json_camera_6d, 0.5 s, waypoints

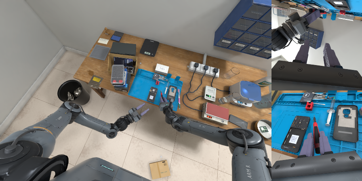R 229 72 868, -3 -53 85, 100 -2 2, 19. L 71 125 757, 81 -51 27, -58 -76 29, 40. Camera 886, 0 -36 -93
{"right": {"position": [0.229, 0.072, 0.868], "rotation": [-0.003, -0.846, -0.533, 1.000, -0.018, 0.023], "gripper": 0.019}, "left": {"position": [0.071, 0.125, 0.757], "rotation": [-0.059, 0.398, 0.916, -0.577, -0.762, 0.294], "gripper": 0.040}}

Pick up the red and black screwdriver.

{"right": {"position": [0.205, 0.056, 0.810], "rotation": [0.368, -0.919, -0.144, 0.929, 0.369, 0.016], "gripper": 0.000}, "left": {"position": [0.071, 0.125, 0.757], "rotation": [-0.059, 0.398, 0.916, -0.578, -0.762, 0.294], "gripper": 0.040}}
